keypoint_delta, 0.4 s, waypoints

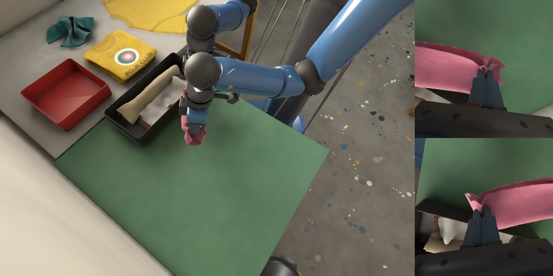R -26 602 493, -7 99 -13, -3 -14 -99, 5. L -31 601 351, -11 99 -5, -3 -6 -100, 3. Base. Camera 1503, 1 88 47, 100 -1 0

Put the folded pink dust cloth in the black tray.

R454505566503501496481499502 L382504582498501500523502502 B500500500
